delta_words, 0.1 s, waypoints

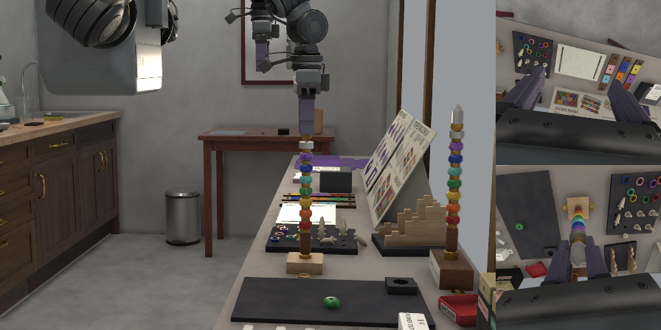R 122 134 1348, 0 100 0, 0 0 100, 23. L 40 8 1782, 0 100 0, 9 0 100, 94. Base. Camera 1242, 0 15 99, 100 0 0

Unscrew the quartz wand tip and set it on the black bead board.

R right 1 down 1 ccw 1 open 10 L right 0 B500500500
